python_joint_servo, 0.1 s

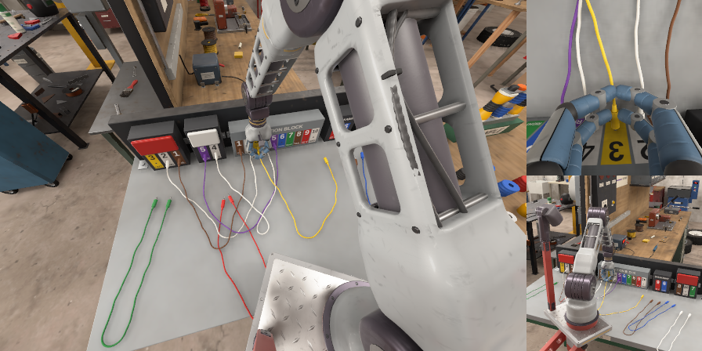R joints -38 47 96 0 40 -79, 708 363 53, -3 -2 -100, -45 89 0, 0, tips 19 -3 143, 18 9 144, -18 11 146, -18 -11 145. Torso joints 484. Base. Head 16 55. Camera 242 210 594, 55 16 -82, 28 -96 0
arm.servo_j([-0.662, 0.812, 1.669, 0.006, 0.693, -1.386])
arm.gripper.move(0.000)
arm.move_thumb(0.019, -0.003, 0.143)
arm.move_index(0.018, 0.009, 0.144)
arm.move_middle(-0.018, 0.011, 0.146)
arm.move_ring(-0.018, -0.011, 0.145)
torso.move(0.484)
base.move(0.000, 0.000, 0.000)
head.move(0.282, 0.962)

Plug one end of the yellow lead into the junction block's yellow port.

arm.servo_j([-0.662, 0.812, 1.666, 0.006, 0.691, -1.385])
arm.gripper.move(0.029)
arm.move_thumb(0.019, -0.024, 0.147)
arm.move_index(0.018, 0.022, 0.147)
arm.move_middle(-0.018, 0.020, 0.144)
arm.move_ring(-0.018, -0.020, 0.144)
